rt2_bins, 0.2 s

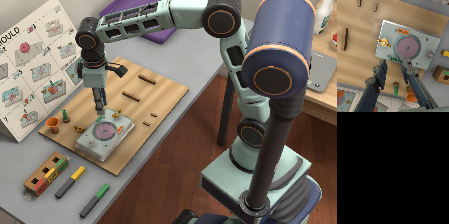R 446 252 121, 0 0 -100, -70 72 0, 30. Base. Camera -338 754 1124, 46 -47 -75, -71 -71 1

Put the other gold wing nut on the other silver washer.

0 147 160 113 128 128 93 199 128 128 128
